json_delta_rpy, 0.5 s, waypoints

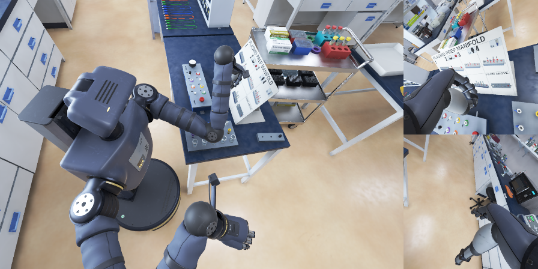R 484 -201 1035, 0 0 -100, 100 0 0, 96, tips 15 -12 123, 21 106 124, 4 106 125, -13 107 122, -28 104 102. L 442 413 1047, 0 0 -100, -59 -81 0, 5, tips 15 -35 124, 24 -56 125, 6 -54 125, -10 -43 56, -22 -42 51. Base. Camera 349 -263 1663, -1 51 -86, 98 17 9

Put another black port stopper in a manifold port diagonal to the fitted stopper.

{"right": {"position": {"x": -0.2, "y": 0.3, "z": -0.1}, "rotation": {"roll": -0.1, "pitch": 0.0, "yaw": 0.0}}, "left": {"position": {"x": -133.3, "y": 125.3, "z": -78.9}, "rotation": {"roll": 0.3, "pitch": 0.5, "yaw": 0.5}, "grip": 0.00, "thumb": {"thumb_x": 1.4, "thumb_y": -10.2, "thumb_z": -3.1}, "index": {"index_x": -1.2, "index_y": 6.9, "index_z": -2.1}, "middle": {"middle_x": -0.2, "middle_y": 3.6, "middle_z": -1.6}, "ring": {"ring_x": -0.3, "ring_y": 0.5, "ring_z": 0.3}, "little": {"little_x": 0.4, "little_y": 0.1, "little_z": 0.2}}}
